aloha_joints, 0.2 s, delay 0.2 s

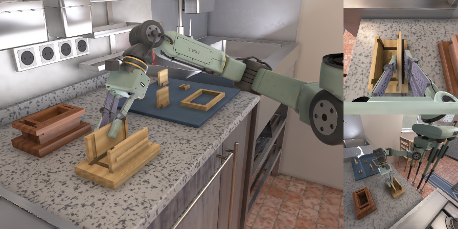R joints 49 84 -67 109 -69 77 -29, 689 179 76, 1 66 -75, 100 -1 0, 15. Torso joints 591. Base. Camera 254 624 375, 47 -79 -40, -86 -51 -1
[0.848, 1.462, -1.173, 1.896, -1.197, 1.346, -0.502, 0.13, 0.591, 0.000, 0.000, 0.000]

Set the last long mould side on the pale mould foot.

[0.851, 1.450, -1.191, 1.898, -1.205, 1.343, -0.506, 0.00, 0.591, 0.000, 0.000, 0.000]
